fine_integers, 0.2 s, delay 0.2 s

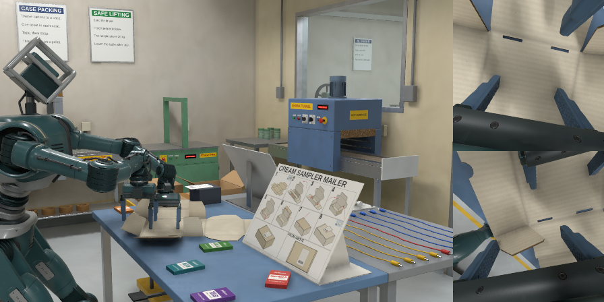R 401 -60 872, -1 -1 -100, 100 -9 -1, 101. L 484 14 818, -4 -39 -92, -100 10 0, 90. Base. Camera 573 -1798 1327, 8 99 -13, 100 -8 -1
40109,-6001,87206,-23180,-21138,195,10103,48414,1424,81760,18956,-20933,3843,9031,0,0,0

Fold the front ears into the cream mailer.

43556,-6391,88385,-23603,-21372,-401,9034,48116,1464,80458,18906,-21025,3742,9060,-9,10,4
